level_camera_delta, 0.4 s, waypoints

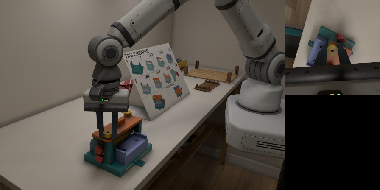R -88 319 572, 0 100 0, -100 0 3, 25. Base. Camera 437, 1 34 94, 100 -2 0

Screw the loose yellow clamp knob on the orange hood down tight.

R501500500500607500489 B500500500
